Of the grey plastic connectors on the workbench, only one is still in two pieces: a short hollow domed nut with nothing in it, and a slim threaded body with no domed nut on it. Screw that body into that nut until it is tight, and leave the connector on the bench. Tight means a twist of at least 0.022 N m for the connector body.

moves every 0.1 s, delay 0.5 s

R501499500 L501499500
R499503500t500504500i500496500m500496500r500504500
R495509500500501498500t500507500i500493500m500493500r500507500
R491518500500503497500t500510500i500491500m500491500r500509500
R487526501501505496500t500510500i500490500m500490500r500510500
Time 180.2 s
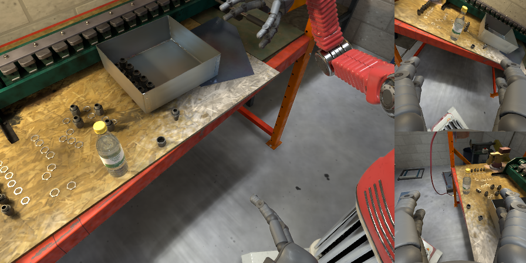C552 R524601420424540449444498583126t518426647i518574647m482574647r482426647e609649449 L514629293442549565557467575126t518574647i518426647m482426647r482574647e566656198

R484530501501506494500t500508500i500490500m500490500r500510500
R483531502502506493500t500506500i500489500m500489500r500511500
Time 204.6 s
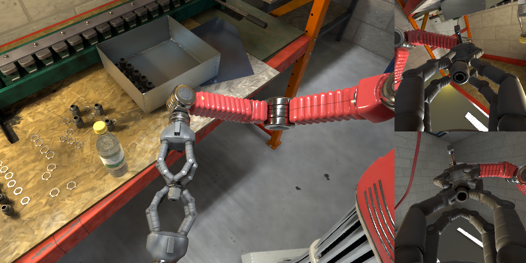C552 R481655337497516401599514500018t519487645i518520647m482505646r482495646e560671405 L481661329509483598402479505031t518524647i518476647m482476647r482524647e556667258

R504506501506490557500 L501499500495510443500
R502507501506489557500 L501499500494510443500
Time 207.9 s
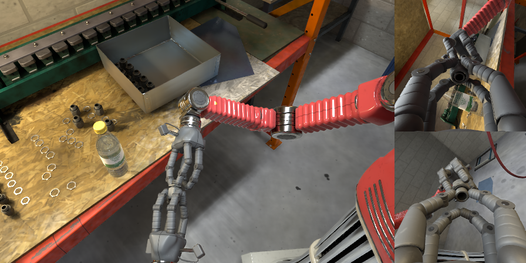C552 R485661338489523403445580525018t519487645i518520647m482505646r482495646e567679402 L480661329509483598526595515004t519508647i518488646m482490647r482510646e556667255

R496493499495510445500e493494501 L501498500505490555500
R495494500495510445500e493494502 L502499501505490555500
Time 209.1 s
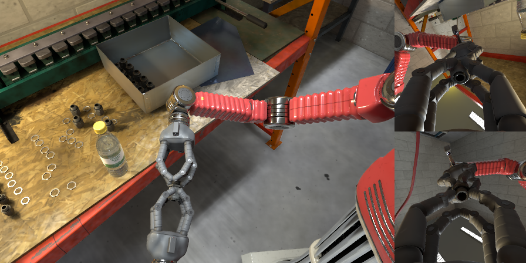C552 R480656338496514401599488495018t519487645i518520647m482505646r482495646e560671406 L481661329509482598411455500003t520508647i518489646m482490647r482509646e556667258

R501502500497505472500 L501498501503495528500
R501501500498503486500 L501499500501498514500t499490496i500513495m500513494r500487495
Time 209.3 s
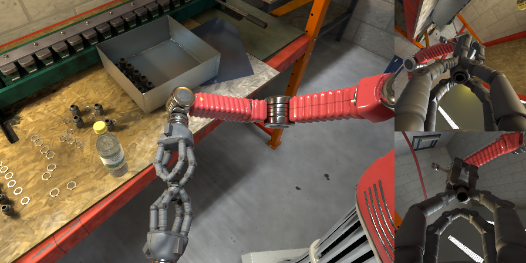C552 R479656338495512401586450489018t519487645i518520647m482505646r482495646e560670407 L481661329509483598436424493003t520508647i518489646m482490647r482509646e556667259

Li500514494m500514494r500486494
Lt498490496
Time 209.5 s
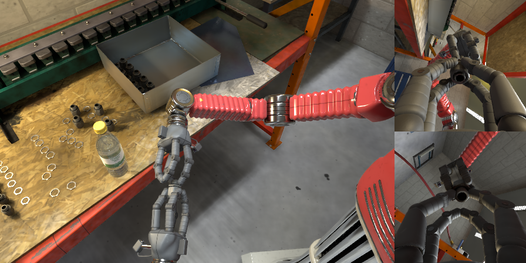C552 R477658338493511401561422487018t519487645i518520647m482505646r482495646e561670408 L480661330509482598469406486003t520508647i518489646m482490647r482509646e556667259

hold
L501498501t498491495
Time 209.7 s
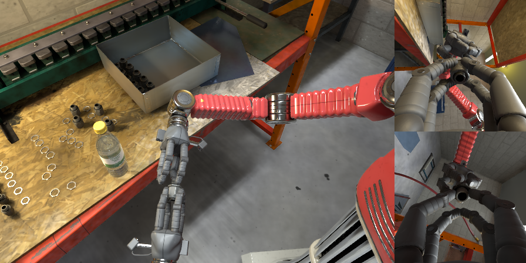C552 R477659338491511401532406486017t518487645i518520647m482505646r482495646e562669410 L481661330509483598501402482003t520508647i518488647m482490647r482510646e556667259

Lm500513494
Lt498496497i500510496m500507496r500491496
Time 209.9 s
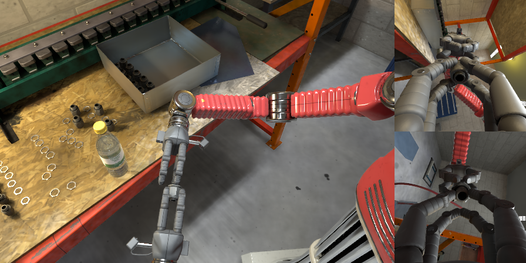C552 R477659339490511401521403487016t518487645i518519647m482505646r482495646e562669411 L481661330509483598513403482003t520507647i518488647m482492647r482510647e556667259

Lt499509500i500497499m500494499r500504499
Lt499519500i500487500m500483500r500515500
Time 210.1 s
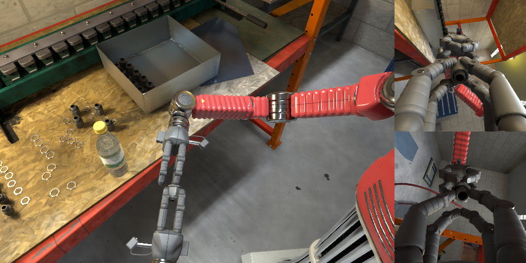C552 R477659339489511401521403487016t518487645i518519647m482505646r482495646e563669411 L481661330510483598513403482003t520506647i518487647m482492647r482510647e556667259

Lt499520500i500485500m500480500r500517500
Lt498518500i500485500m500479501r500515500
Lt499506500i500493500m500490501r500507500
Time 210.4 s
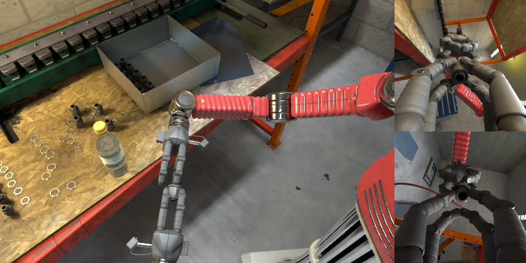C552 R477659339489511401521403487016t518487645i518519647m482505646r482495646e563669411 L481661330510483598513402482003t520506646i518487647m482492647r482510647e556667259

R501498500 Lt499501500i500498500m500498500r500502500
Lt500498500i500501500m500501500
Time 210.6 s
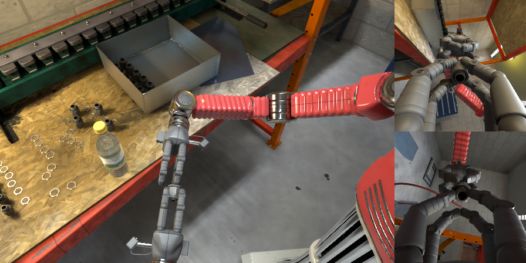C552 R477659339489511401521403487016t518487645i518519647m482505646r482495646e563669411 L481661330510483598513402482005t520508646i518487646m482491646r482511646e556667259

Lm500502500
hold
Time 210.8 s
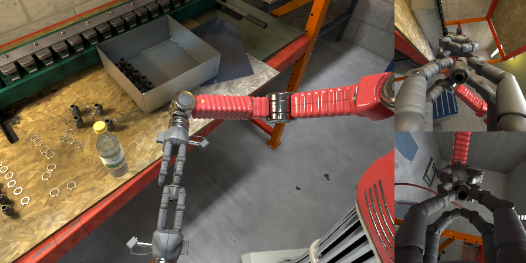C552 R477659338489511401520403487016t518487645i518519647m482505646r482495646e563669411 L481661330509483598513403482029t520523646i518478647m482480646r482522646e556667259

R501498504502500500500 L501499496
R501497509504500499500 L500500492
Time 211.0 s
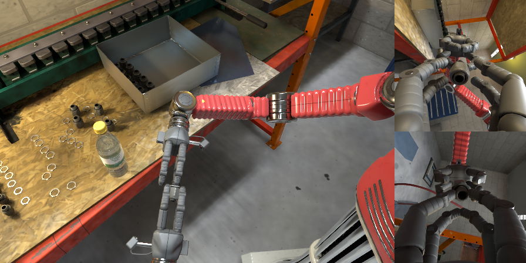C552 R477659338489511401520403487016t519487645i518519647m482505646r482495646e563669411 L481661330509483598513403482042t519530646i518471646m482471646r482528646e556667259

R498499518510499499500 L499501484
R494502527517499499500 L499502476
R490507534522500498500 L498504471
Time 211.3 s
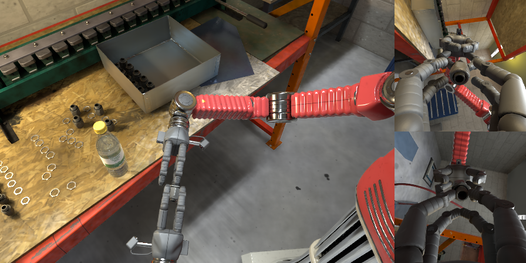C552 R477659338489511401520403487016t519487645i518519647m482505646r482495646e563669411 L481661330509483598513403482040t519528646i518472646m482472646r482528646e556667259

R488512535524500497500 L498504472
R487515536525500497500 L498503476
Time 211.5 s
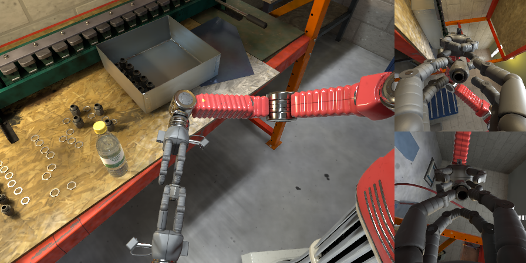C552 R477659339489513401520403485016t519487645i518519647m482505646r482495646e563669411 L481661329509483598513403482040t519528646i518472646m482472646r482528646e556667259

R486516536525500498500 L499501482
R487516536525500498500 L500500490
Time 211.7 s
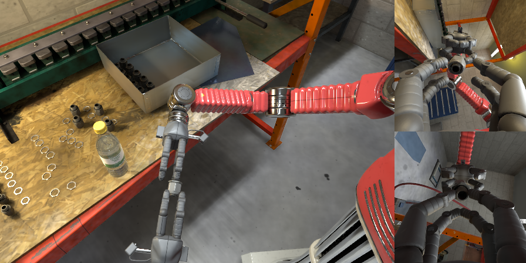C552 R476660344490521403519404478016t519487645i518519647m482505646r482495646e562666414 L480662325509483598513403482040t519528646i518472646m482472646r482528646e556667258

R487515537526501498500
R487514537526501498500
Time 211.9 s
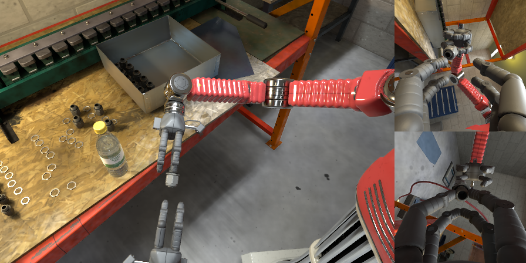C552 R474662351491537407518409462016t519487645i518519647m482505646r482495646e559660417 L480663319509483598513403482040t519528646i518472646m482472646r482528646e556667254

R488513538526500497500
R488511538525500497500
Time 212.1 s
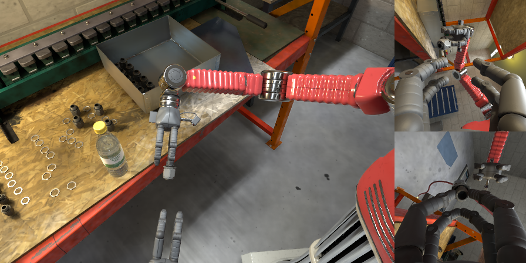C552 R471666359492553415516417447016t519487645i518519647m482505646r482495646e556654419 L479664314509483598513403482040t519528646i518472646m482472646r482528646e555667251

R487510540526500498500
R487511539526500498500
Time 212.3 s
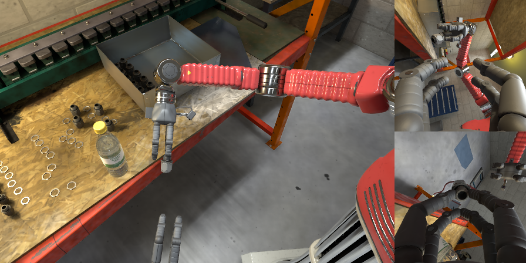C552 R468671367492567426515427433016t519487645i518519647m482505646r482495646e553648420 L479664313509483598513403482040t519528646i518472646m482472646r482528646e555667250

R488511536525500498500
R491514528522500498500
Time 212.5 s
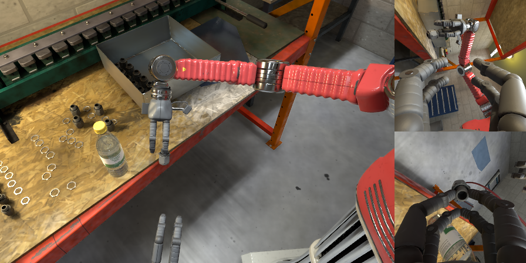C552 R465674375493579439514441421016t519487645i518519647m482505646r482495646e550643419 L479664313509483598513403482040t519528646i518472646m482472646r482528646e555667250

R494519519518500498500
R497517509511500499500
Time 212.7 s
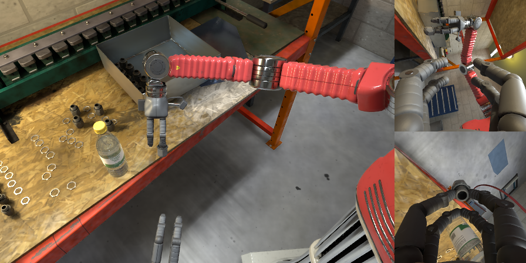C552 R462677383495589455513456411016t519487645i518519647m482505646r482495646e547638418 L479664313509483598513403482040t519528646i518472646m482472646r482528646e555667250

R499512503505500500500
R500507500502500501500
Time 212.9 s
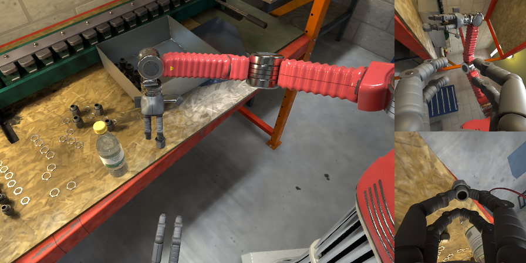C552 R459680392496596472512472405016t519487645i518519647m482505646r482495646e543634415 L479664313509483598513403482040t519528646i518472646m482472646r482528646e555667250

R501505499
R501503499
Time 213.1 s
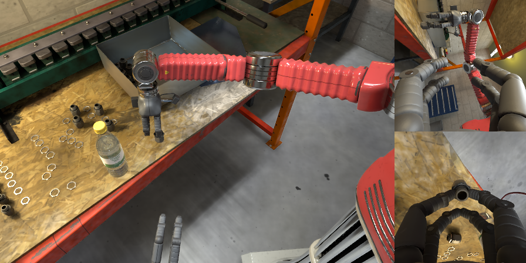C552 R457683398498599486512487402016t519487645i518519647m482505646r482495646e541631412 L479664313509483598513403482040t519528646i518472646m482472646r482528646e555667250

R501502500 L501498499
R501501500
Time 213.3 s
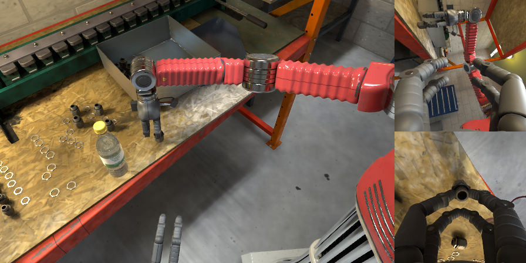C552 R456687400499600493512493401016t519487645i518519647m482505646r482495646e539632409 L479664313509483598513403482040t519528646i518472646m482472646r482528646e555667250

hold
hold
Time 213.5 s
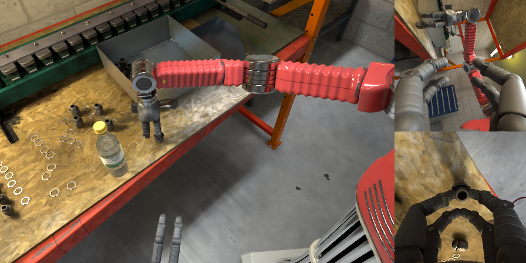C552 R456689400498600494512494401016t519487645i518519647m482505646r482495646e539632409 L479664313509483598513403482040t519528646i518472646m482472646r482528646e555667250

Rt500510496i500484494m500485492r500515492
R501500500t500502499i500497499m500497499r500503499
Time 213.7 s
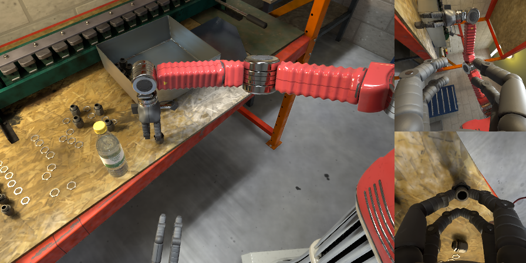C552 R456690400498600494512494401016t519487645i518519647m482505646r482495646e540633409 L479664313509483598513403482040t519528646i518472646m482472646r482528646e555667250

Rt500499500i500501500m500501500r500499500
hold
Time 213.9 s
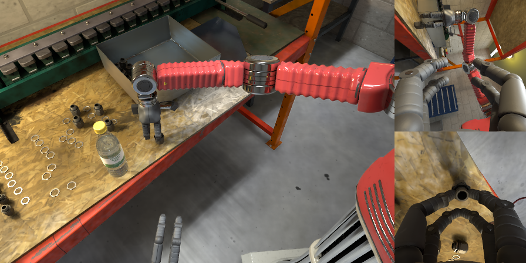C552 R456690400498600494512494401016t519487645i518519647m482505646r482495646e540633409 L479664313509483598513403482040t519528646i518472646m482472646r482528646e555667250

Rt500499500i500501500
Rt500499500i500501500m500500499r500500499
Rt500496500i500504500m500503500r500497500
